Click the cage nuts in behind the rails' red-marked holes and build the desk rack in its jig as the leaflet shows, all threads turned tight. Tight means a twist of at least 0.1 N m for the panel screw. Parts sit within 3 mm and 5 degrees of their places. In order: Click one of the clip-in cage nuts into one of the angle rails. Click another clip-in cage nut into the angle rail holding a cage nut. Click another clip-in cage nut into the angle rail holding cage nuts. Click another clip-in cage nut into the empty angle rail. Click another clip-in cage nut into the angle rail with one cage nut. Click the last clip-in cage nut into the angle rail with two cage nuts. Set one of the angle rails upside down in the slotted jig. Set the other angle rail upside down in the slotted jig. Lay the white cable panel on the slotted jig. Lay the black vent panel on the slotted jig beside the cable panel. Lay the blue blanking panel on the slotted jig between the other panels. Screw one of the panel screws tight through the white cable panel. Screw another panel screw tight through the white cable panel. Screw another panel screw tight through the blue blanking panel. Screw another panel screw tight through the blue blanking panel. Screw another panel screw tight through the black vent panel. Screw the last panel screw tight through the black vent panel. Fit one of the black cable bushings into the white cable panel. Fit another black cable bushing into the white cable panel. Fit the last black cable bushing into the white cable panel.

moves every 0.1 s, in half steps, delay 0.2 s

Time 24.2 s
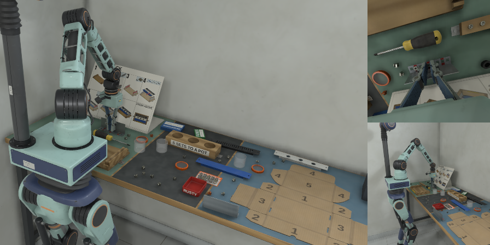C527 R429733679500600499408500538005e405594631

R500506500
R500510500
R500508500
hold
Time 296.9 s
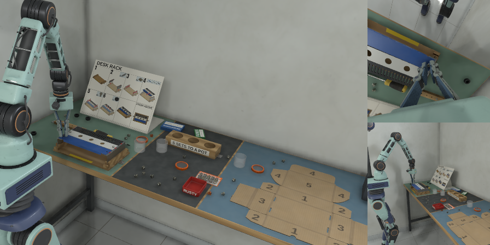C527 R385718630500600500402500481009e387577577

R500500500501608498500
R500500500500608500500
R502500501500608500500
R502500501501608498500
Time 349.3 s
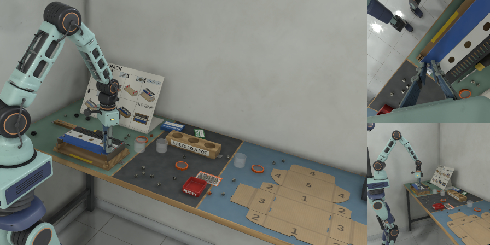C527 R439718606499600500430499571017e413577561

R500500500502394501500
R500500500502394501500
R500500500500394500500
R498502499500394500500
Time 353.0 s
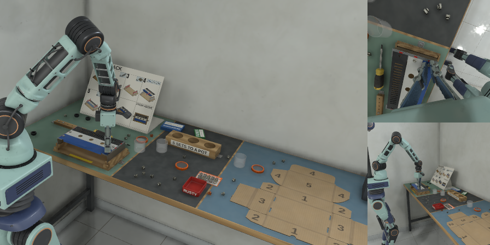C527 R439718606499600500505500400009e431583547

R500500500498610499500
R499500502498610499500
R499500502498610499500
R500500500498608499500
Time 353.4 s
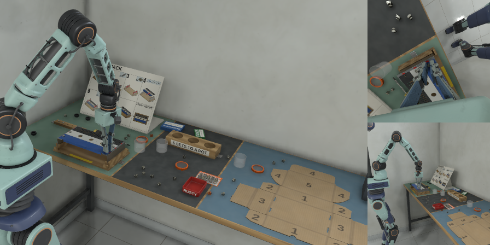C527 R439718606499600500431499427009e424580553

R500500500501608498500e475492518
R500500500501608498500
R500500500500608500500
R499500502497610501500
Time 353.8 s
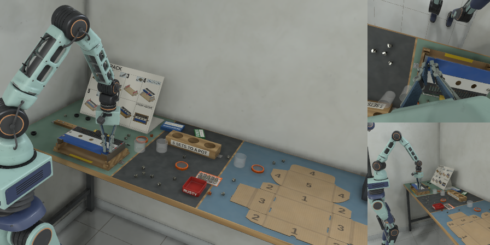C527 R439718606499600500400499501009e418578558

R499500502498610499500
R500500500500608500500
R500500500501608498500
R500500500498608499500
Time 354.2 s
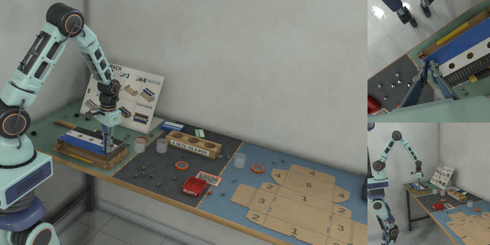C527 R439718606499600500432500574009e412577563

R500500500498608499500
R500500500500608500500
R500500500501608498500
R500500500498608499500
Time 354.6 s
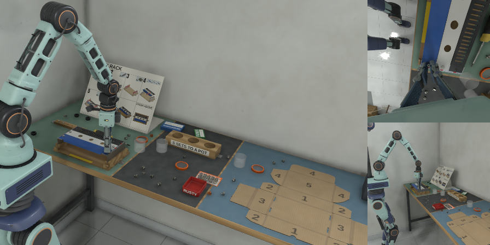C527 R439718606499600500507500600009e406577568

R500498500498608499500e474504520
R500498500498608499500
R500498500501608498500
R500498500501608498500
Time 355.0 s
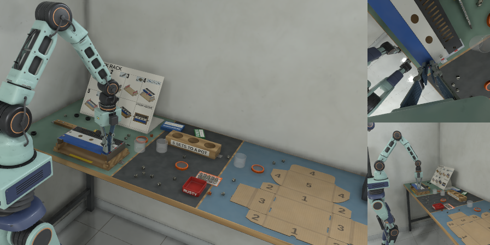C527 R439718606499600500577500563009e400577572

R500498500498610499500
R500498500498602499500
R500498500500564500500
hold
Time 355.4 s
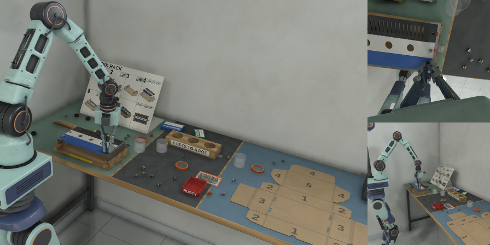C527 R439718606500600500599500488009e394579577

R500498500500504500500
hold
hold
hold
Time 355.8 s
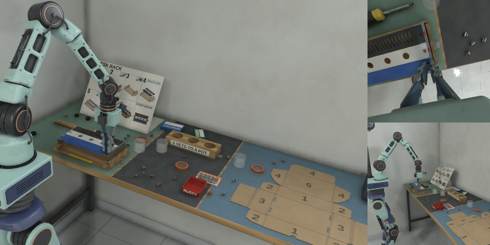C527 R439718606500600500591500460009e392579579

hold
hold
R500496500
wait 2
R500494500500484500510
R500494500500464500508
R500494500500434500500
R500500500500408500500
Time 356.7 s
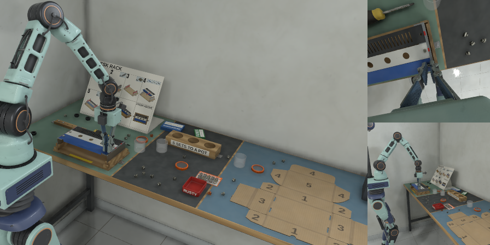C527 R439718606500600500593500464010e392579579

R500500500500394500500
R500500500500392500500
R500500500500392500500
R500500500499394502500e535494473
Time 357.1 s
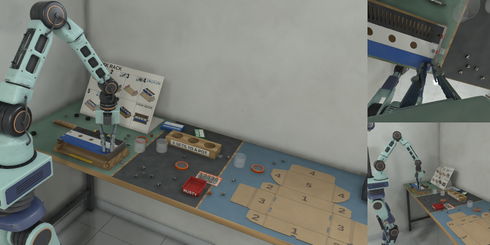C527 R439717606500600500597500525017e396577575

R500500500501392503500
R501500498502394501500
R498500499500394500500
R498500499500392500500
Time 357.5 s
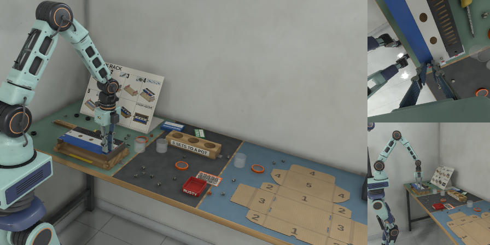C527 R439717606500600500540500592017e404576568

R500500500499394502500
R500500500499392502500
R500500500502394501500
R500502500502394501500
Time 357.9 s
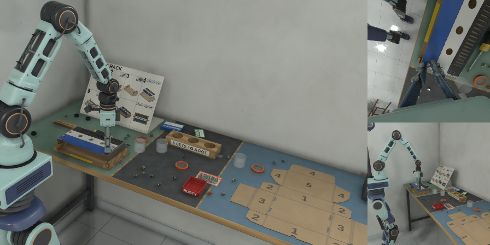C527 R439717606500600500471500596017e408576565

R500500500500394500500
R500500500500392500500
R500500500500392500500
R500500500500392500500
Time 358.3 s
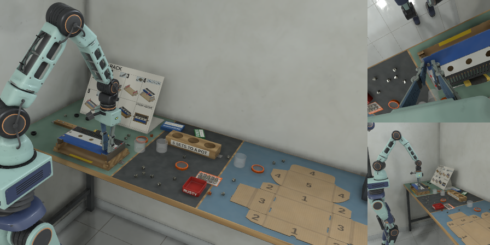C527 R439717606500600500407500536017e415577559

R500500500500394500500
R500500500499392502500
R500502500499394502500e538514472
R502500501502392501500
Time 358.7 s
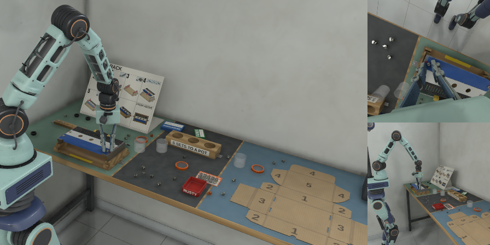C527 R439717606500600500406500467017e419578556

R500500500502394501500
R498500499500394500500
R500502500500392500500
R500500500502392501500
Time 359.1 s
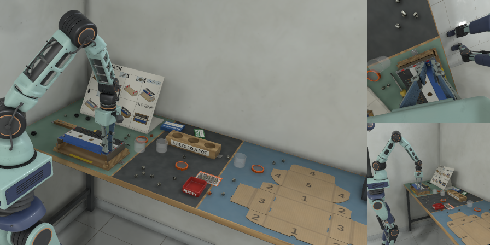C527 R439717606500600500467500405017e428581549

R500500500502392501500
R500500500500394500500
R500502500500394500500
R500500500500392500500
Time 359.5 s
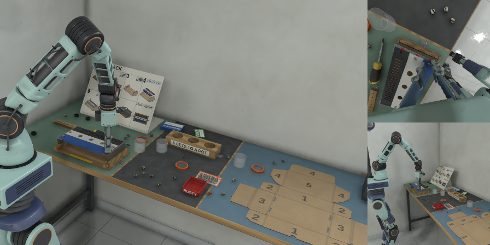C527 R439717606500600500537500407017e433584545

R500500500500392500500e536530472
R500500500500396500500
R500502500502420501500
R498502499500450500500
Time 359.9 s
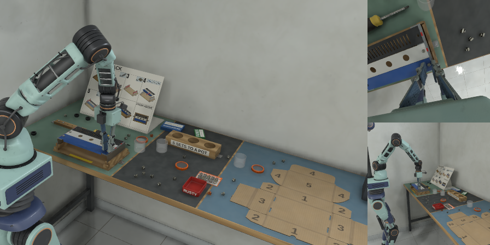C527 R439717606500600500596500470017e442591538

R498502499500476500500
hold
R500500500
hold
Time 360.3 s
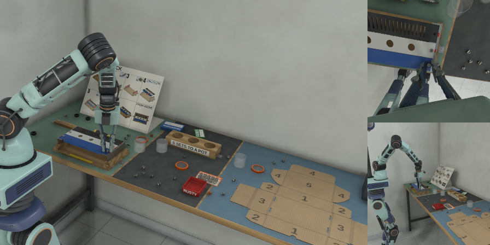C527 R439718606500600500600500503017e444593537

hold
R500502500
R502502501500502500483
R502502501500516500500
R500500500500536500500
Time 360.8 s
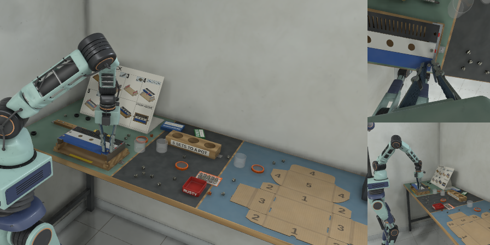C527 R439718606500600500600500502017e444593537

R500500500500566500500
R500500500500594500500
R500500500498608499500
R500500500498610499500
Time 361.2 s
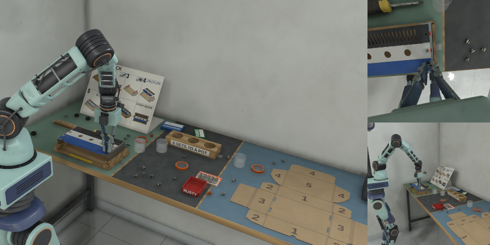C527 R439718606500600500594500466009e442591539

R500500500500608500500
R498500499500608500500
R498500499498608499500e473484523
R497500501497610501500
